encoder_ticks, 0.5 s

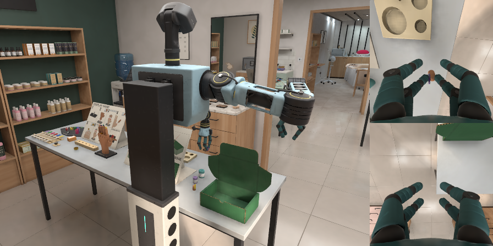R joints 127 104 -125 122 -97 95 110, 340 -431 1114, 0 0 -100, 0 100 0, 31, tips 19 -24 131, 19 24 131, -19 24 131, -19 -24 131. L joints 55 23 -85 75 -120 73 59, 480 99 881, 1 0 -100, 100 8 1, 32, tips 19 24 131, 19 -24 131, -19 -12 133, -19 14 134. Torso joints 863. Base. Camera -795 -691 1515, 77 57 -30, 59 -81 -1
3492,3235,626,3438,948,3134,3302,31,19,-24,131,19,24,131,-19,24,131,-19,-24,131,2673,2314,1084,2896,686,2876,2719,32,19,24,131,19,-24,131,-19,-12,133,-19,14,134,863,0,0,2048

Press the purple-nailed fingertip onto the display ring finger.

3492,3235,626,3436,947,3133,3301,32,19,-24,131,19,24,131,-19,24,131,-19,-24,131,2758,2559,1153,3324,747,3041,2815,32,19,24,131,19,-25,131,-19,-1,129,-19,3,130,863,0,0,2048
